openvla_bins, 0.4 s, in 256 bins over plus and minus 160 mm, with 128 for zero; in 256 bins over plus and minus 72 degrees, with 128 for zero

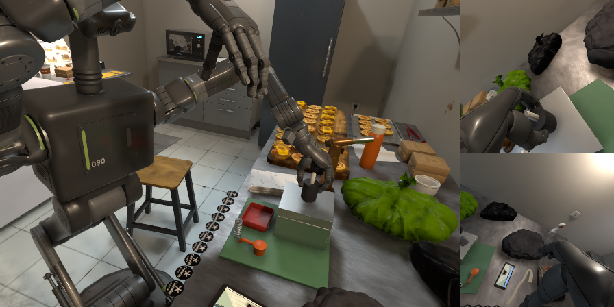R 2 -122 462, -7 88 46, 78 33 -52, 96, tips 15 -12 123, 21 106 124, 4 106 125, -13 107 122, -28 104 102. L 236 92 798, -7 88 46, -95 -20 23, 38, tips 15 -20 124, 24 -72 125, 6 -72 126, -10 -41 58, -22 -41 52. Base. Camera 606, 7 -88 -46

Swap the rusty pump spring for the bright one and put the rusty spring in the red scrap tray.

128 128 128 128 128 128 255 128 128 128 128 128 128 128 128 128 128 128 128 128 128 128 129 127 127 133 53 89 60 128 128 128 128 128 128 128 128 128 127 127 127 128 127 127 128 128 128
